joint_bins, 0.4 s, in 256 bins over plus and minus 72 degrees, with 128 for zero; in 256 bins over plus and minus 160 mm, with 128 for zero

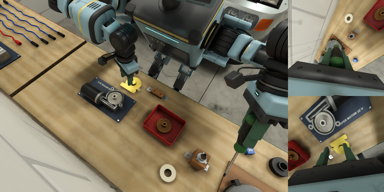R joints 145 18 -96 112 -70 84 -69, 405 -24 945, 1 -1 -100, -35 -94 0, 44. L joints 161 65 -88 106 89 -109 146, 488 407 1142, 43 20 -88, -83 -28 -48, 29. Torso joints 322. Base. Camera 726 272 1494, -45 -28 -85, -57 82 3

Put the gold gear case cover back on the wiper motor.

130 127 132 143 130 125 144 103 128 128 128 128 128 128 128 1 128 128 128 128
